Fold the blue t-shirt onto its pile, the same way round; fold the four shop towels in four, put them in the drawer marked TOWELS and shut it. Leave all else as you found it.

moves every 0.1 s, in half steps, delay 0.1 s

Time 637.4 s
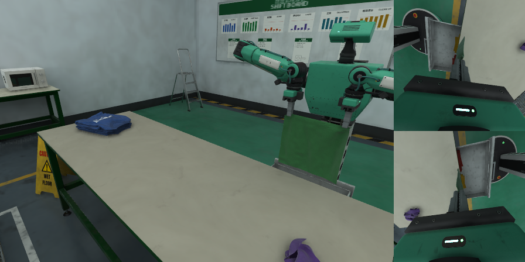C522 R618589516501600500569499572003e571516595 L662589474499600501431500428002e741550429

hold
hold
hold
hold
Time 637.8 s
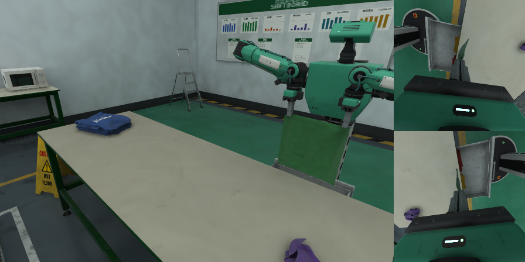C522 R618589516501600500569499572003e571516595 L662589474499600501431500428002e741550429

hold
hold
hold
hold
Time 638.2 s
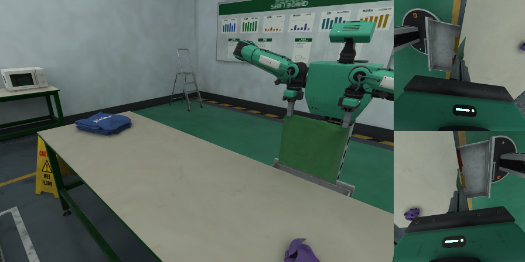C522 R618589516501600500569499572003e571516595 L662589474499600501431500428002e741550429

R512504513 L514504512
R526512528503500500500 L528512526500500497500
R539522538 L540522536502500496500
R543532542504500499500 L543534539503500494500
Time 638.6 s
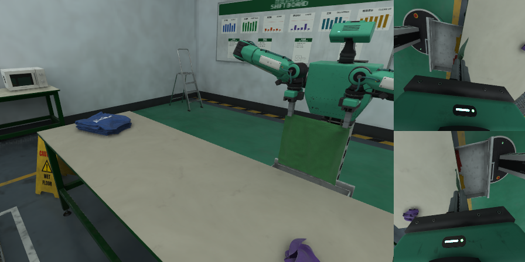C522 R622590520501600501569499572003e571517596 L665591478500600501431501428002e742551429

R534544536e496510493 L537546534
R525554526503500497500 L526554525503500497500
R518564519503500497500 L518564516503500497500
R512572513503500497500 L512572510502500496500
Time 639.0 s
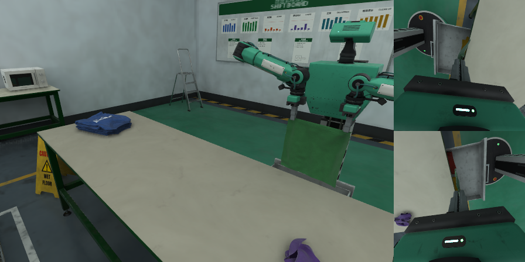C522 R628600526503600502569496572003e570520594 L672601484502600503431504428002e744557429

R500572500503500497500e494538473 L500572500503500494500
R486568488506500497500 L488564487504500496500
R474552475506500494500 L475550474506500494500
R465538467507500493500 L466538464506500494500e486512502
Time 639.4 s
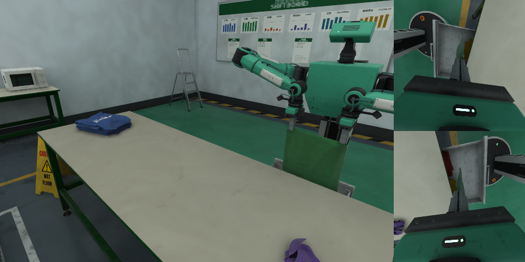C522 R627614525506600506569492572003e568528589 L671615483506600506431508428002e744565429

R457528458507500493500 L459526456506500494500
R453522454506500494500 L455518452506500494500
R452518452506500494500e504522472 L453516451507498493500
R452516452506500497500 L453514451504498493500
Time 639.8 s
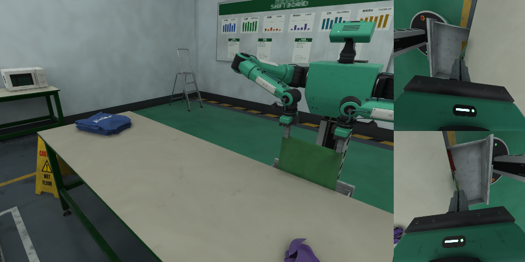C522 R616620514512599511568484571003e568534585 L660621472511599512431516429002e739566430

R453514451506500497500 L455514449503500494500
R453514451503500497500 L453514451
R452512452503500497500 L453512451501500499500
R452512452e511518465 L453510451503500497500
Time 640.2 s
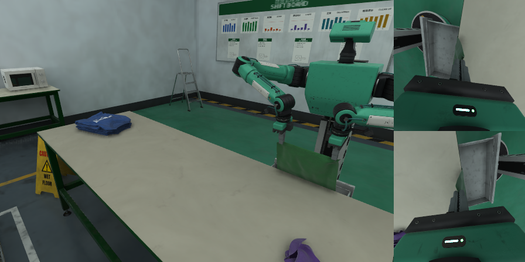C522 R606623503514598514568480571003e569539579 L650623462514598514432520430002e732567431

R452514452501500499500e514518459 L453512451503500497500
R453514451501500499500 L453514451
R452514449500500500500 L452516449
R450518451498500504500 L450516448497500503500e453500514
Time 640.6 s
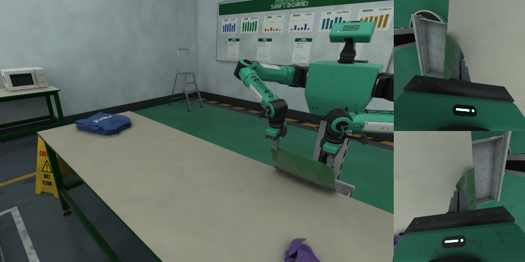C522 R597625494516597516568478570003e571543572 L641626452515598516432522430002e723569433

R450520451496500507500 L452518449496500504500
R450522451494500506500 L452522449494498506500
R455524452493500507500e519526462 L456526451491498505500
R457530455493500510500e522522460 L457530452490500507500
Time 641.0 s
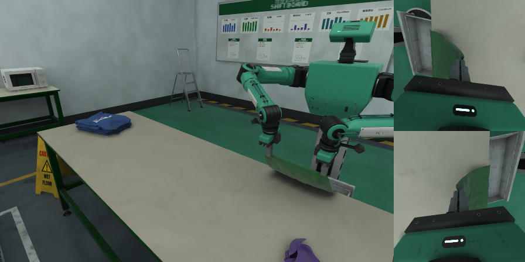C522 R586630483513598513568482571003e575548564 L630630441513598514432519429002e715569437

R461538459488500514500 L460538458487500512500
R464548462483500517500 L464548462481500518500
R471546472480500519500 L474548470478500521500
R481538480480500519500 L482538478480500519500
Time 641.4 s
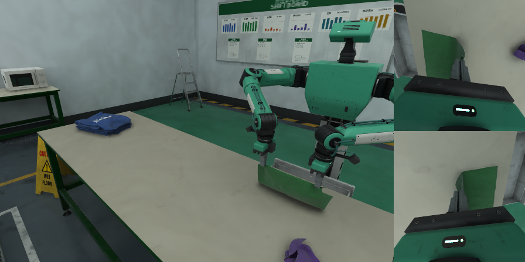C522 R577639473502600502569497572003e577552561 L621640432502600502430502428002e712573438

R488530487480500519500 L489530486481500518500
R493522493483500517500 L493522490483498517500
R496514496487500512500 L494514494487498512500
R499506499490500510500e501496499 L497508497490500510500e506500497
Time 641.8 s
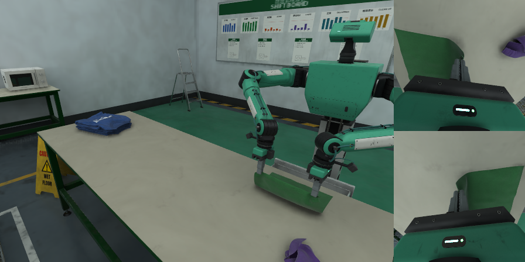C522 R576644471492599491569513571003e575553563 L619645429491599491431487428002e715575437

R500502500
hold
L501498501
hold
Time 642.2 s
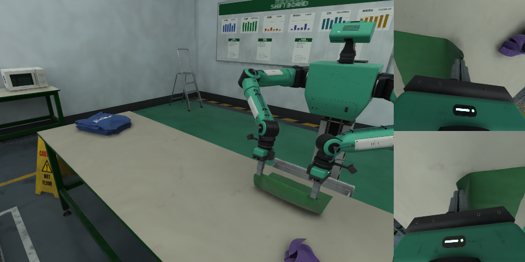C522 R575645471489599487569517571003e575552563 L619646429488599488432483429002e716575437

hold
R500498503
L504498502
hold
hold
L503498500
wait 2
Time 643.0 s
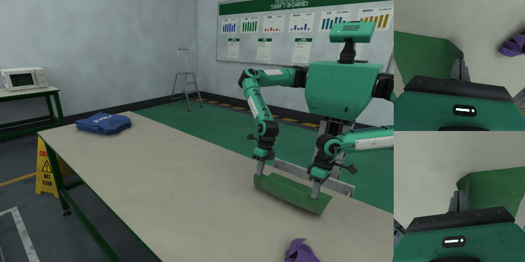C522 R575645471489599487569517571003e575552563 L619646429488599488432483429002e717575437

hold
R504500507497500506500 L506500506496500504500
R508502512493500510500 L511502509491500508500
R517504517487500512500 L518504516488500511500
R521504522485500514500 L522504520485500514500
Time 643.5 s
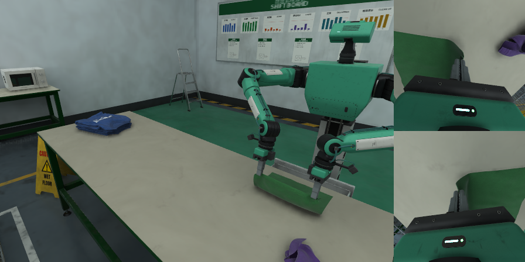C522 R576646472484597484568523570003e574550565 L620646430484597484432478430002e721575435

R522506526485500517500 L525508523484500515500
R525510529485500517500e491500517 L526510525484498515500
R526510530484500515500e485518525 L529510528484498515500
R527510532485500514500 L529508530484500515500
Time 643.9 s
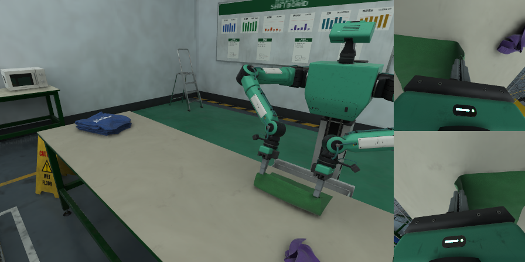C522 R582648478473592471564540566003e572549570 L626649436472592472437461433002e729577433

R529510533485500514500 L532510531484500512500
R532510533487500515500 L533510532485500514500
R532512533487500515500 L532510531485500514500
R532512533485500514500 L532512531485500514500
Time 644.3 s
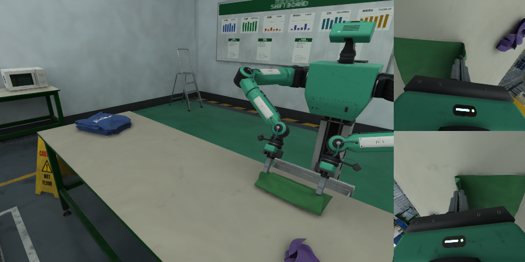C522 R588650484465586463559551562003e570552573 L631651442464586463440449438002e736581433

R529514533485500514500 L532514531485500514500
R529516533485500514500 L530516532485498514500
R527516532487500515500e497548508 L530516529484498512500e515522505
R527518532487500515500e498560513 L530518529483500514500
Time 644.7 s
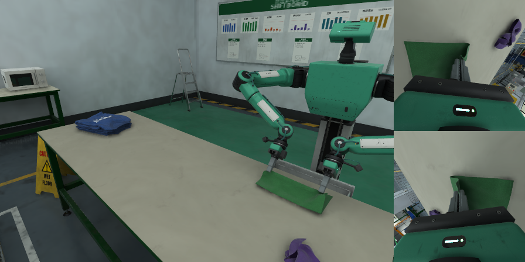C522 R594653490457578454554563556003e569560575 L638654448456578455446437444002e741586434

R527520532485500514500e501558510 L529518528485500514500
R527520532485500514500e506552503 L529520528485500514500
R525518529487502512500 L526518525487500512500
R521516525490502512500 L523518522488498511500
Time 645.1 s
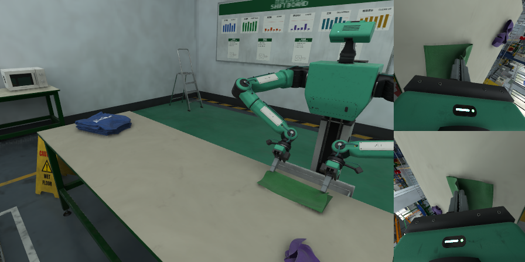C522 R600658496450568447547573549003e569570577 L644658454448568447453426451002e745592436

R518514519493500510500 L519514517491498508500
R511512514496500507500e504534507 L514510512494500506500
R505506509496500504500 L508506506
hold
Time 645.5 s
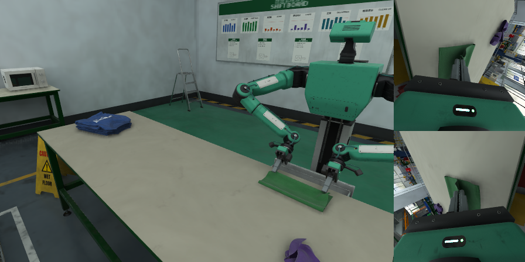C522 R603661500446562443543579544003e570577578 L647661458445562444457421455002e747596437

L501498501497498500500
hold
hold
hold
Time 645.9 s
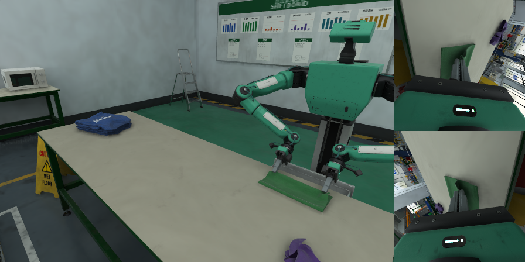C522 R603661500446561443543579544003e570577578 L647661458445561443458421456002e746597437

R503502506 L504502502499500501500
R504506507498500504500 L506506503497500503500
R505506509 L507508504497500503500
R505506509497502503500 L507506504497500503500
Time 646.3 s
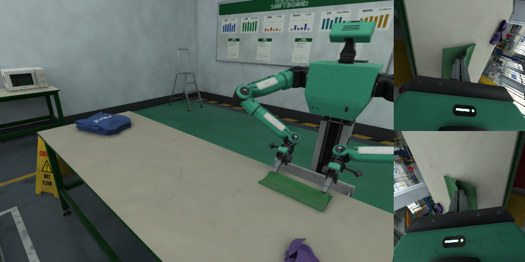C522 R604662501445560442541580543003e571579578 L648663459444560443459420457002e747598438

R503504506497502503500
L503500503
hold
hold
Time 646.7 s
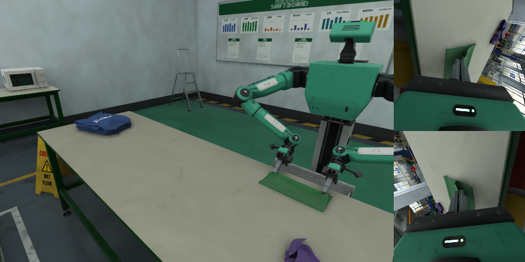C522 R604662501444559442541581542003e571580578 L648663459443559442459419457002e747599438

R500496503500500500510 L503498500499498499510
R500496503500500500511 L503496500499498499512
R501496501
R503496503 L501496504
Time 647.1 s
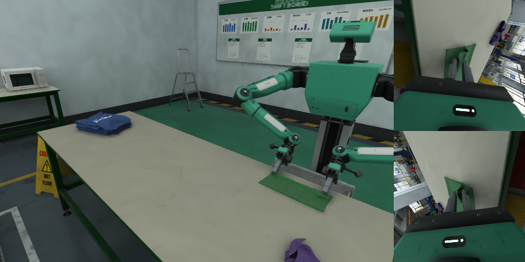C522 R604662501444559442541581542014e571580578 L648663459444559442459419457014e747599438

R508496509 L508496509
R515496516501500499505 L515496516500500500504
R523496525503500497500 L522494523501500499500
R528492529503500497500 L528494529503500497503
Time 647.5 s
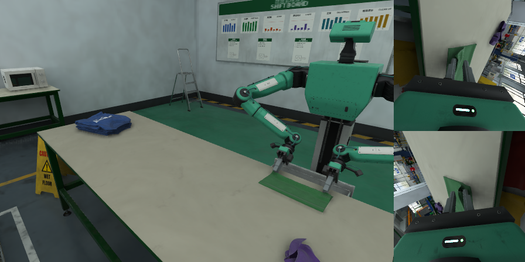C522 R608661505445560442542580543019e571580579 L652662463445560442459420457021e748599438

R525492526506500494500e499494499 L526492528506500494500
R521490522509500492505 L521490522510500490503e502486493
R519486517513500488500 L515486519513502488500e497476489
R515482516517500483503 L515482516516500485503
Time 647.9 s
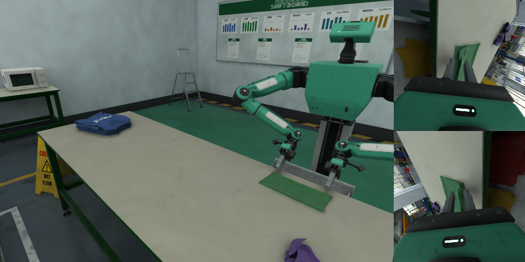C522 R612660509448567446546575548024e570578579 L656660467448567446454425452024e749597437

R514476515519500482500 L515474516519500482500
R512468513519500482500 L514468515519500482500
R511468512517500483500 L511468512517500483500
R508468509516500485503 L507468510516500485503
